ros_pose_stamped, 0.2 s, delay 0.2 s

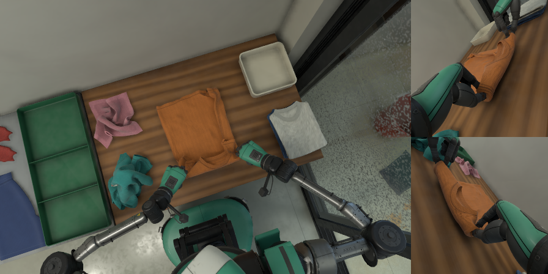R 406 -238 65, 23 18 -96, 74 60 29, 0, tips 15 36 125, 17 52 126, 6 45 63, -10 43 56, -22 42 51. L 405 -8 68, 19 -22 -96, -66 69 -29, 0, tips 15 -36 125, 17 -51 125, 7 -45 63, -10 -43 56, -22 -42 51. Base. Camera 341 -74 1164, 16 -5 -99, -32 -95 0
right_pose: {position: {x: 0.4063, y: -0.2376, z: 0.0647}, orientation: {x: 0.426, y: 0.892, z: 0.134, w: 0.064}}
right_gripper: {position: 0.0000}
right_thumb: {thumb_x: 0.0154, thumb_y: 0.0362, thumb_z: 0.1255}
right_index: {index_x: 0.0165, index_y: 0.0517, index_z: 0.1256}
right_middle: {middle_x: 0.0062, middle_y: 0.0448, middle_z: 0.0626}
right_ring: {ring_x: -0.0104, ring_y: 0.0426, ring_z: 0.0560}
right_little: {little_x: -0.0218, little_y: 0.0418, little_z: 0.0510}
left_pose: {position: {x: 0.4045, y: -0.0084, z: 0.0680}, orientation: {x: -0.369, y: 0.917, z: -0.141, w: 0.048}}
left_gripper: {position: 0.0000}
left_thumb: {thumb_x: 0.0147, thumb_y: -0.0363, thumb_z: 0.1249}
left_index: {index_x: 0.0167, index_y: -0.0507, index_z: 0.1253}
left_middle: {middle_x: 0.0067, middle_y: -0.0451, middle_z: 0.0627}
left_ring: {ring_x: -0.0104, ring_y: -0.0428, ring_z: 0.0559}
left_little: {little_x: -0.0219, little_y: -0.0417, little_z: 0.0511}
base: {forward: 0.0000, left: 0.0000, turn_left: 0.000}

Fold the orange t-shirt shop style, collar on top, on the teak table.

right_pose: {position: {x: 0.3748, y: -0.2373, z: 0.0460}, orientation: {x: 0.415, y: 0.900, z: 0.121, w: 0.053}}
right_thumb: {thumb_x: 0.0170, thumb_y: 0.0579, thumb_z: 0.1176}
right_index: {index_x: 0.0203, index_y: 0.0319, index_z: 0.1175}
right_middle: {middle_x: 0.0062, middle_y: 0.0446, middle_z: 0.0627}
right_ring: {ring_x: -0.0107, ring_y: 0.0429, ring_z: 0.0558}
right_little: {little_x: -0.0212, little_y: 0.0411, little_z: 0.0512}
left_pose: {position: {x: 0.3728, y: -0.0079, z: 0.0499}, orientation: {x: -0.359, y: 0.924, z: -0.129, w: 0.041}}
left_gripper: {position: 0.0003}
left_thumb: {thumb_x: 0.0165, thumb_y: -0.0563, thumb_z: 0.1172}
left_index: {index_x: 0.0205, index_y: -0.0316, index_z: 0.1166}
left_middle: {middle_x: 0.0067, middle_y: -0.0452, middle_z: 0.0627}
left_ring: {ring_x: -0.0107, ring_y: -0.0429, ring_z: 0.0558}
left_little: {little_x: -0.0213, little_y: -0.0410, little_z: 0.0514}
